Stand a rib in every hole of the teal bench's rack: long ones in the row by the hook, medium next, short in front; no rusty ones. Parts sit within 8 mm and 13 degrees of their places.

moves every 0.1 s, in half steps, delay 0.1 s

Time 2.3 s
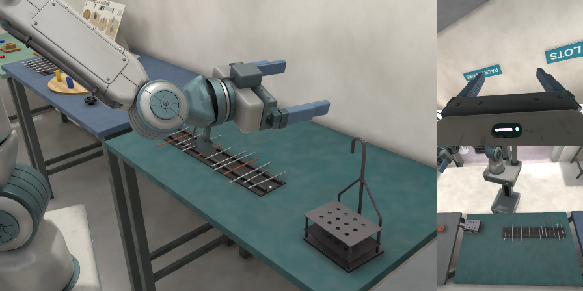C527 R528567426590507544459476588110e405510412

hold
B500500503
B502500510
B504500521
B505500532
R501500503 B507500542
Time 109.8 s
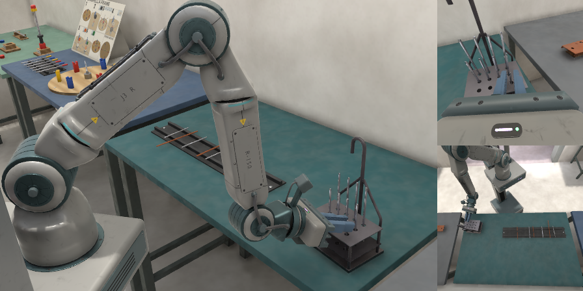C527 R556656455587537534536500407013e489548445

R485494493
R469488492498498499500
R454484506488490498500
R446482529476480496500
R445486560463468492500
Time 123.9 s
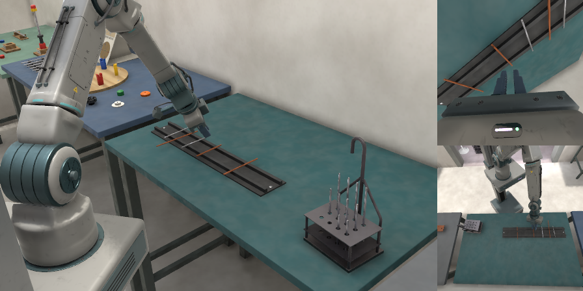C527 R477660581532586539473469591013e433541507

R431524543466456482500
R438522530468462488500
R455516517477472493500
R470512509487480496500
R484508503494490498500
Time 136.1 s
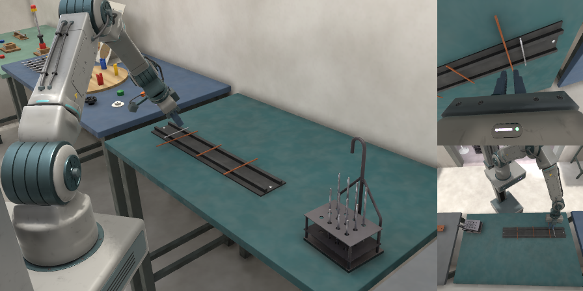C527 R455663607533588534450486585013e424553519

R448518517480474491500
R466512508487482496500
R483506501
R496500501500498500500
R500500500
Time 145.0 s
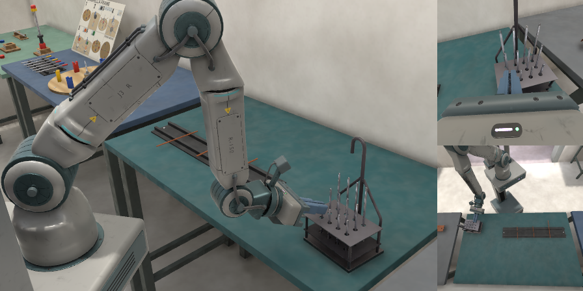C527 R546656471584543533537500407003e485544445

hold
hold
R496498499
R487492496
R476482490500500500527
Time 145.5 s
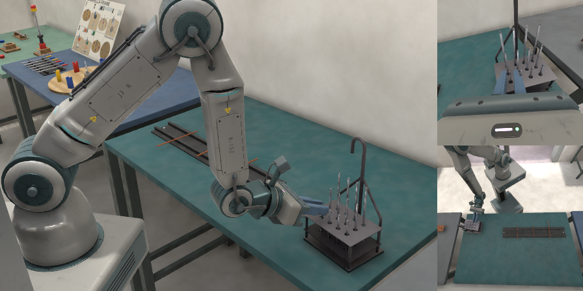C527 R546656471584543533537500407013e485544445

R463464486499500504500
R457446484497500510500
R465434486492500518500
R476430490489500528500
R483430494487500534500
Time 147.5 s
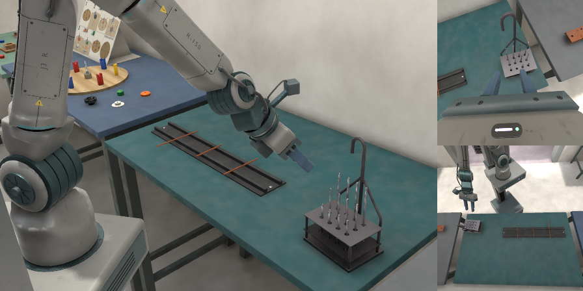C527 R534624466559578523537500407040e442515433

hold
hold
hold
hold
hold
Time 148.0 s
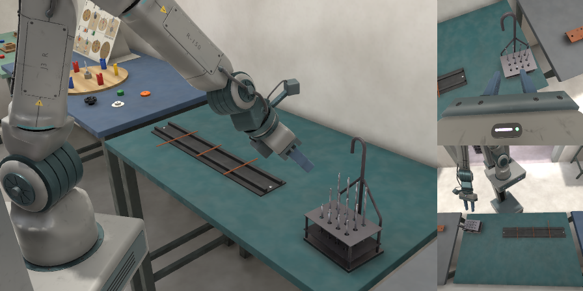C527 R534624466558578523537500407040e442515433

done
